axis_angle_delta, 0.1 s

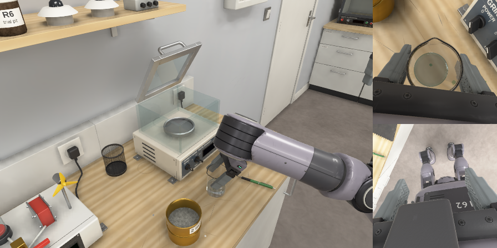R 340 28 395, 0 0 -100, 0 -100 0, 94. L 308 524 70, -1 63 -77, 100 2 0, 73. Camera -318 659 708, 83 -6 -55, -7 -100 -1

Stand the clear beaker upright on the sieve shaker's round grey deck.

right position: 0.0 0.0 0.0
left position: 0.0 0.0 0.6; rotation: 0.22 -0.39 -0.89 0.1; gripper: 6.6
